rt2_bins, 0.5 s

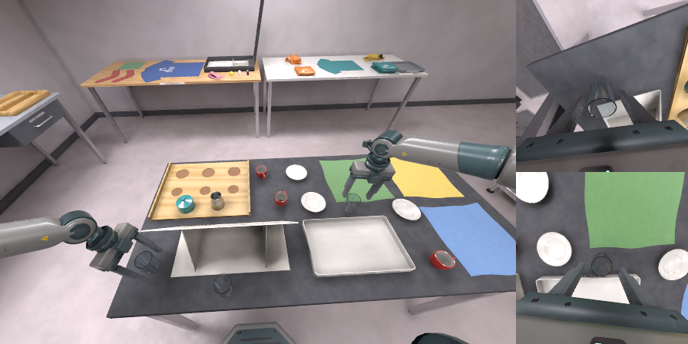R 598 -439 107, 0 0 -100, -17 -99 0, 82. L 396 345 45, -7 -37 -93, 99 -17 0, 85. Base. Camera 152 -20 732, 69 -3 -72, -5 -100 -1

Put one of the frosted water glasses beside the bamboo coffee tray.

0 128 128 128 128 128 128 91 128 128 128 128 127 128 103 128 128 128
